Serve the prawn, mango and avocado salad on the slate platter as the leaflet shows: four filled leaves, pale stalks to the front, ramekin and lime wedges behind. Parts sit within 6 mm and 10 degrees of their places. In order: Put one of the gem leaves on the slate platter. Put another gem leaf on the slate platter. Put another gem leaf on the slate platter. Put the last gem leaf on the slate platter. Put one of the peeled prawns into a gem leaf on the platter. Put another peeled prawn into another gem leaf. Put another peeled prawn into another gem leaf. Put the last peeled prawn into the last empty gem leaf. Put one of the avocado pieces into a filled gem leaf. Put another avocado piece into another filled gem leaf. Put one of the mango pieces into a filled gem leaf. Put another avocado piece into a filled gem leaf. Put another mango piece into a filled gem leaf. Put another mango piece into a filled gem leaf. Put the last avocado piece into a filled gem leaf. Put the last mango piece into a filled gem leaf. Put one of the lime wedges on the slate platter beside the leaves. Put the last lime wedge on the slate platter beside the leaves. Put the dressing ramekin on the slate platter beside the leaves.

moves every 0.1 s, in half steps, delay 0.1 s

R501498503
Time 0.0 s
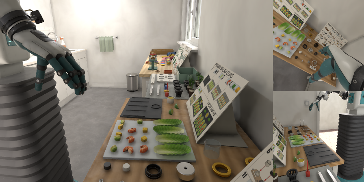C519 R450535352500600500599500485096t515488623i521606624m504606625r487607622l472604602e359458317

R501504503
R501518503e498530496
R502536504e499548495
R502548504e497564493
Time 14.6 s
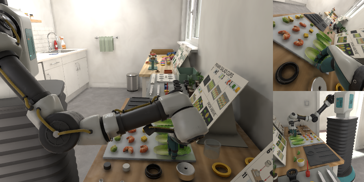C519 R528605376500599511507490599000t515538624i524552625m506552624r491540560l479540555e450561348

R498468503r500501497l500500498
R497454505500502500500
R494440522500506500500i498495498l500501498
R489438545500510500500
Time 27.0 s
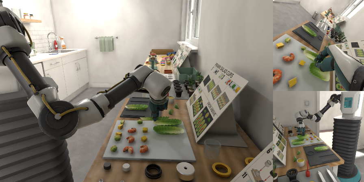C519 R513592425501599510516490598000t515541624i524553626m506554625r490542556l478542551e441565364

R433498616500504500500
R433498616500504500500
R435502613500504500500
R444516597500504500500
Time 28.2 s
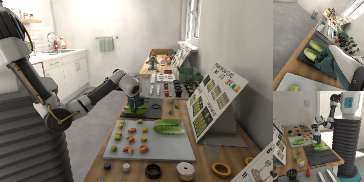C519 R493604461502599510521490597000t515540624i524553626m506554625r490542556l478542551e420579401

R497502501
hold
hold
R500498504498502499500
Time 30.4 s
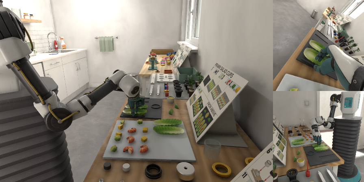C519 R494604461502600510521490597018t515530624i523563626m507563625r490540564l479539559e420578402

R517464491500498500500
R548466475497496501500
R579474457495492501500
R600486446492488502500
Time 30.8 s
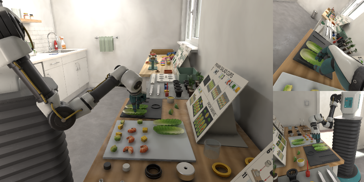C519 R500598458502600509520491598018t515530624i523563626m507563625r490540565l479539560e431575398

R610492440492488502500
R612496441493488500500
R604494443491488499500
R587494452494490499500
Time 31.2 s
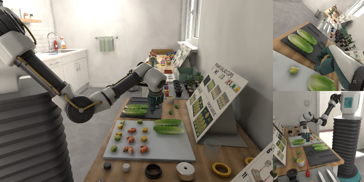C519 R520597447500600504512496599018t515530624i523563626m507563625r490540565l479539560e447565395

R560494466496492500500
R526496483
R505496496
hold
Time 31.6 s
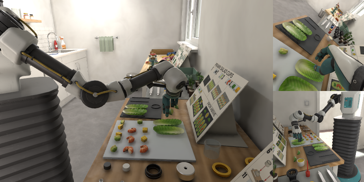C519 R533597440499600500506500600018t515530624i523563626m507563625r490540565l479539560e458554397

hold
R497510501
R497524501
R497532501
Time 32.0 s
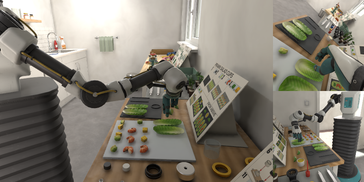C519 R533598440499600500506500600018t515530624i523563626m507563625r490540565l479539560e458554397

R497532501
R497526501
R497516501499500497500
R497504501
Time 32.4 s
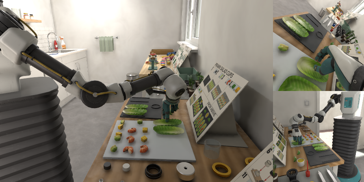C519 R533605440499600500506500600018t515530624i523563626m507563625r490540565l479539560e458555398

hold
hold
Rt500504500i500494499m500495500
hold
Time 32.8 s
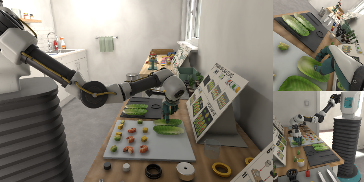C519 R533605440500600500506500600017t515530624i523562626m507562625r490540565l479539560e458555398

Ri500495500
Rt500504500i500496500m500495500
Rt500504500i500496500m500495500
Ri500495500m500495500
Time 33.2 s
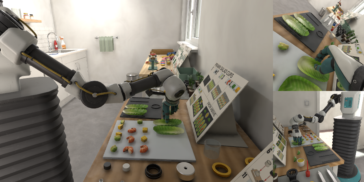C519 R533605440500600500506500600007t515534624i524556626m507556626r490540565l479539560e458555398

Rt500505500i500501500m499500500
Rt500505500i500501500
hold
Rt500506500
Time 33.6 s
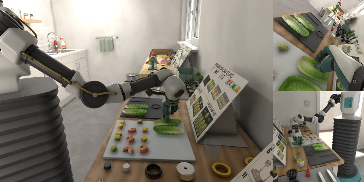C519 R533605440500600500506500600004t515538625i524557626m506557626r490540565l479539560e458555398

Rt501503499i500497499m500497499
Rt501507497i499495498m500495498r500501499l500500498
Rt501510496i499493498m500493497r500500497l501500497
Rt501510496
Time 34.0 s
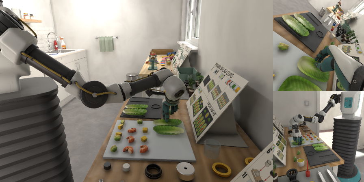C519 R533605440500600500506500600000t515541624i524555625m506555625r490540564l479539558e458555398

Rr500500497l501501497
Rr500500497
Rl500500498
Rr500500497l500500498
hold
R497496501r500501497l500501498
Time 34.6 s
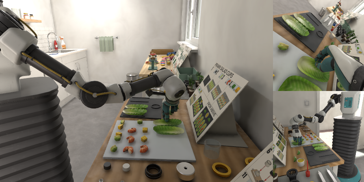C519 R533606440500600500506500600000t515542624i524555625m506555625r490540559l479540554e458555398

R497490501
R497480501
R498466499r499501499l500501498
R494456499500502500500
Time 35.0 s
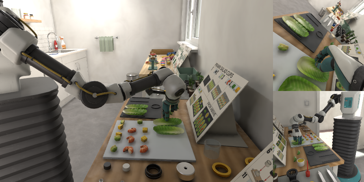C519 R533603440500600500506500600000t515542624i524554625m506554625r490541557l478541552e458555397

R475452499500512500500
R450452498500520500500r500501499
R429462497500528500500
R415476498500534500500
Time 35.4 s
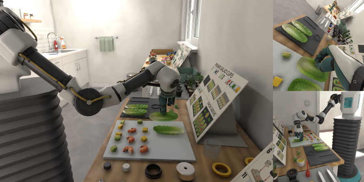C519 R525594439501600500518500598000t515542624i524554625m506554625r490542556l478542551e450563390

R419492498502534501500
R451498501
R483498501
R499498502499500502500
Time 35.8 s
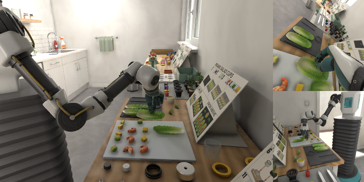C519 R515593439501600501533499594000t515542624i524554625m506554625r490542556l478542551e440570386

hold
hold
B502505502
B507516507
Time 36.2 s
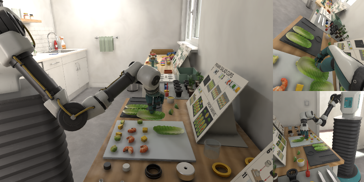C519 R515593440500600500533500594000t515542624i524554625m506554625r490542556l478542551e440570387

B513530513
B518542518
B521550521
R500498504 B523555523
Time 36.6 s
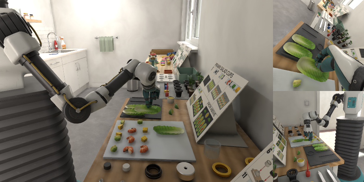C519 R511593465500600500528500596000t515542624i524554625m506554625r490542556l478542551e439570409

B523555523
B522553522
B519546519
B515536516
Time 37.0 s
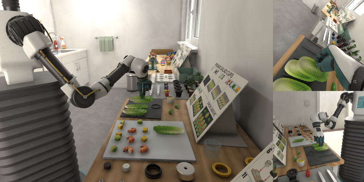C519 R504593498500600500522500598000t515542624i524554625m506554625r490542556l478542551e436570436

B509523510
hold
hold
hold
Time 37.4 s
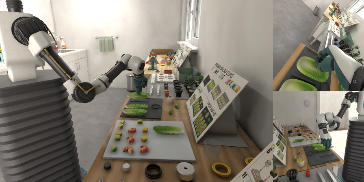C519 R501593506500600500520500598000t515542624i524554625m506554625r490542556l478542551e435570443

hold
hold
hold
hold
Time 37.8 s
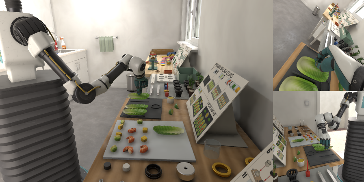C519 R501593506500600500520500598000t515542624i524554625m506554625r490542556l478542551e434570443

hold
hold
hold
hold
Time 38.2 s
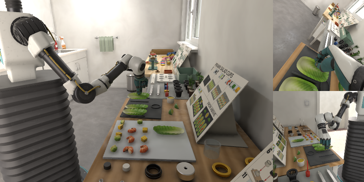C519 R501593506500600500520500598000t515542624i524554625m506554625r490542556l478542551e435570443

R495518504
R494538506
R495548504
R496542502t501508497i498495498r500501500
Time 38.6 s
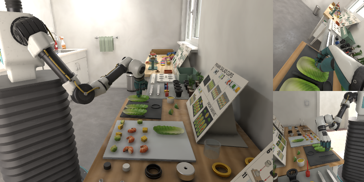C519 R501600506500600500520500598000t515542624i524554625m506554625r490542556l478542551e432571444

R497528501
R497516501
R497506501
hold
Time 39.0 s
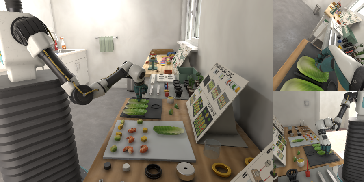C519 R501605507500600500520500598000t515541624i523554625m506554625r490543556l478542551e431572444

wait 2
Rt501504499i500498499m500498499
Rt500499500i500499500m500499500
Rt500498500i500502500m500502500
Rt500496500i500504500m500504500
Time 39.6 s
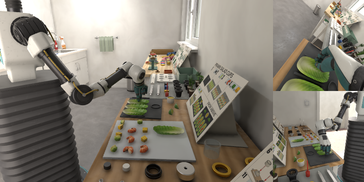C519 R501605507500600500520500598000t515540624i523555625m506555625r490543556l478542551e431572444

Rt500492500i500508500m500509500r500499502l500499501
Rt500492500i500508500r500498504l501498505
Ri500505500m500505500r500499503l500499504
Rr500499506l501498504
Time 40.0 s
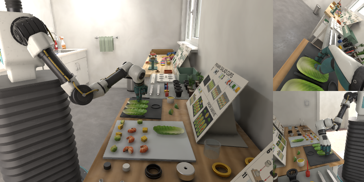C519 R501605507500600500520500598016t514532624i523562625m506563625r490541559l479540553e431572444

Rl500499504
Rr500499505l501499504
R498492499r500500502
R498486499r500500502
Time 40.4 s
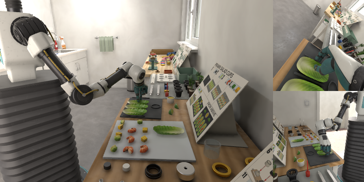C519 R501605507500600500520500598018t515531624i523563625m506563625r490540565l479539558e431572444

R497478501l500500501
R497470501
R502464489500512500500
R509464466500532500500
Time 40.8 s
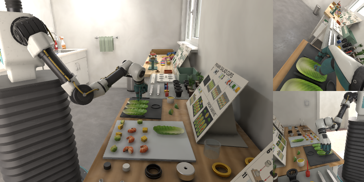C519 R501601506500600500521500598018t515531624i523563625m506563625r490541566l479539560e432571443

R514474441500552500500
R520486423500568500500
R523494418500574500500
R523496418500576500500
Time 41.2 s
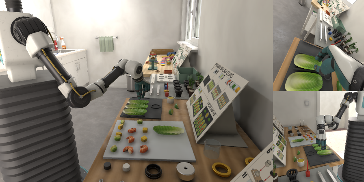C519 R505597494500600500556500583018t515531624i523563625m506563625r490541566l479539560e429573430

R523498418500576500500
R522498420498576499500
R522498420498576499500
R523498418498576499500
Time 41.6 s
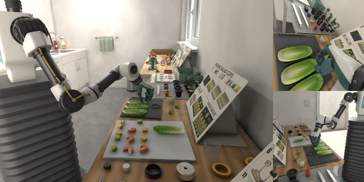C519 R510596477500600500591500542018t515531624i523563625m506563625r490541566l479539560e425572421

R524498417500576500500
R524498417499578502500
R523498418499576502500
R524496417497578501500
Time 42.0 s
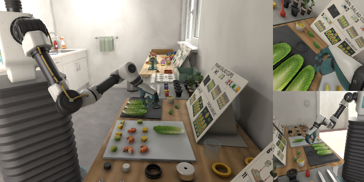C519 R515597460500600501599500490018t515531624i523563625m506563625r490541566l479539560e427570418

R523498418497576501500
R524498417497576501500
R524498417497576501500
R523496418499578502500
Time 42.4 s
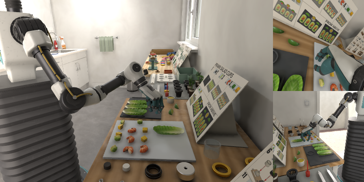C519 R520597443500600500581500441018t515531624i523563625m506563625r490541566l479539560e433567418

R523496418500578500500
R523496418500576500500
R522498416499578502500
R524496417499578502500
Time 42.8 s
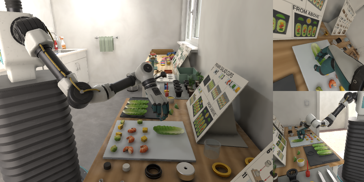C519 R525597429500600501545501411018t515531624i523563625m506563625r490541566l479539560e439563420

R522496424497570501500
R517496436498560499500
R511496455500542500500
R502494478500520500500
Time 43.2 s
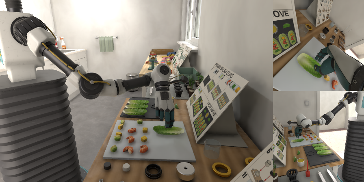C519 R530597412500600500493500400018t515531624i523563625m506563625r490541566l479539560e452553427

hold
R495496501498500499500
hold
hold
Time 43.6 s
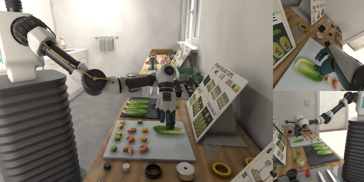C519 R530597410500600500488500401018t515531624i523563625m506563625r490541566l479539560e452552427

R499510502
R499524502
R497532501
R497532501
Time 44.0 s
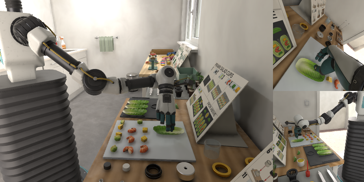C519 R531600410500600500488500401018t515531624i523563625m506563625r490541566l479539560e452553429

R497524501
R497516501
hold
hold
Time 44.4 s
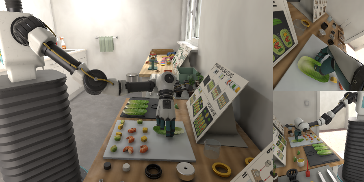C519 R531605410500600500488500401018t515531624i523563625m506563625r490541566l479539560e452553431

Rt501499501
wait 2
Rt501504500i500496500m500496500
hold
Rt500505500i500496500m500496500
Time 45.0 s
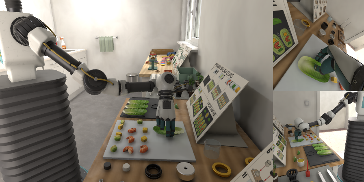C519 R531605410500600500488500401013t515533624i523560625m506561625r490541566l479539560e452553431

Rt500504500i500496500m500495500
Rt500504500i500496500
Rt500504500i500495500m500495500
Rt500505500i501500500m500501500
